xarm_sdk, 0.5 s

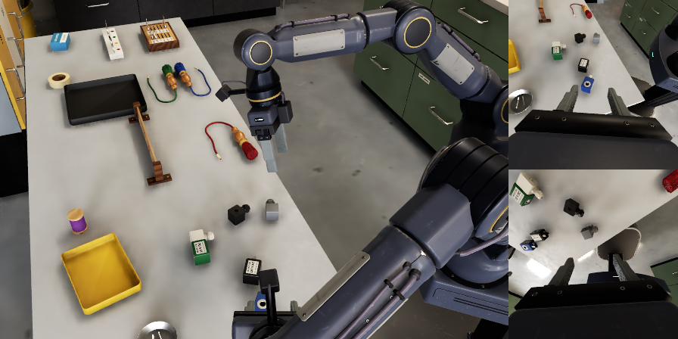R 483 152 141, -28 15 -95, 4 -99 -16, 74. L 389 479 110, 23 -75 -62, -95 -31 2, 56. Camera 286 889 764, 24 -72 -66, -95 -33 1
right.set_servo_cartesian([482.6, 152.3, 141.0, -170.2, 15.8, 5.0])
right.set_gripper_position(572)
left.set_servo_cartesian([389.5, 478.7, 109.9, 177.9, -51.9, -70.1])
left.set_gripper_position(432)

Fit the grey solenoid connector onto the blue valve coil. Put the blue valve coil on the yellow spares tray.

right.set_servo_cartesian([495.5, 184.7, 72.7, -179.9, 8.2, 18.3])
left.set_servo_cartesian([422.2, 469.0, 53.3, 179.8, -52.1, -87.0])
